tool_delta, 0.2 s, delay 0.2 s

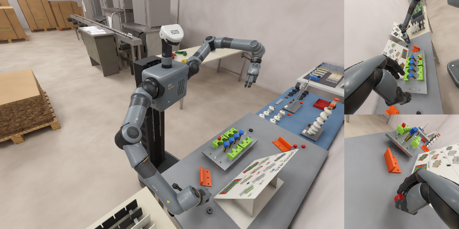R 153 841 381, 0 100 -2, 77 1 64, 14, tips 17 33 123, 25 63 124, 6 63 124, -13 40 63. L 525 488 1001, 0 100 0, 32 0 95, 47, tips 17 -15 124, 26 -78 124, 6 -78 125, -13 -40 66. Base. Camera 898, 1 61 79, 100 -2 0

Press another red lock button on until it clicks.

R501500494500500500486t501513496i499493498m500495498r500500497 L500500500500500500499t500500500i500500500m500500500r500500500 B500500500
